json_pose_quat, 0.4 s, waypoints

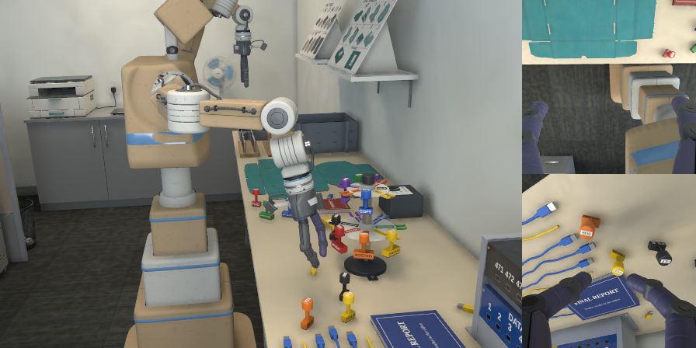R 329 -695 153, 23 -14 -96, 50 87 0, 36, tips 0 -26 145, 0 26 146. L 265 248 413, 0 0 -100, 0 -100 0, 126, tips 0 75 146, 0 -74 147. Base. Camera 104 -1643 635, 11 95 -29, 99 -12 -3
{"right": {"position": [0.329, -0.695, 0.153], "rotation": [0.132, 0.256, 0.957, -0.038], "gripper": 0.036, "thumb": [0.000, -0.026, 0.145], "index": [0.000, 0.026, 0.146]}, "left": {"position": [0.265, 0.248, 0.413], "rotation": [0.000, -1.000, 0.000, 0.001], "gripper": 0.126, "thumb": [0.000, 0.075, 0.146], "index": [0.000, -0.074, 0.147]}, "base": [0.000, 0.000, 0.000]}

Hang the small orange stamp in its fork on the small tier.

{"right": {"position": [0.292, -0.716, 0.103], "rotation": [0.100, 0.345, 0.933, -0.037], "gripper": 0.035}}
